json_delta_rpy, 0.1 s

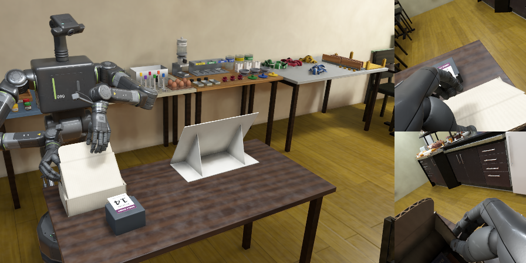R 541 -156 122, 79 34 -51, 43 -90 7, 0, tips 15 39 124, 21 55 125, 4 52 125, -12 47 120, -27 50 109. L 561 -25 235, -4 -34 -94, -100 -1 5, 60, tips 15 -9 125, 21 -85 125, 4 -85 125, -12 -85 122, -27 -88 109. Base. Camera 1909 -323 885, -79 47 -40, 50 87 3

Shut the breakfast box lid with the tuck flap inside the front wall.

{"left": {"position": {"x": -5.3, "y": 0.0, "z": -7.7}, "rotation": {"roll": 0.0, "pitch": -0.2, "yaw": 0.0}}}
